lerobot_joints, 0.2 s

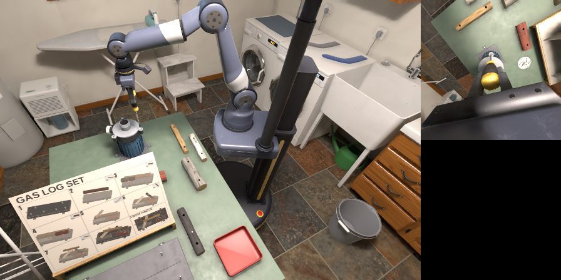R joints -11 30 72 0 78 -6, 531 92 1135, 0 0 -100, -29 96 0, 31. Torso joints 572. Base. Camera 197 848 1724, 0 -68 -74, -100 -4 5
{"j1.pos": -11.0, "j2.pos": 30.0, "j3.pos": 71.8, "j4.pos": 0.0, "j5.pos": 78.1, "j6.pos": -5.7, "grip.pos": 28, "t1.pos": 571.9, "forward.pos": 0.0, "left.pos": 0.0, "turn_left.pos": 0.0}

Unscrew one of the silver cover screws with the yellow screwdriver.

{"j1.pos": -10.9, "j2.pos": 29.9, "j3.pos": 71.9, "j4.pos": 0.4, "j5.pos": 77.9, "j6.pos": 23.6, "grip.pos": 20, "t1.pos": 571.9, "forward.pos": 0.0, "left.pos": 0.0, "turn_left.pos": 0.0}
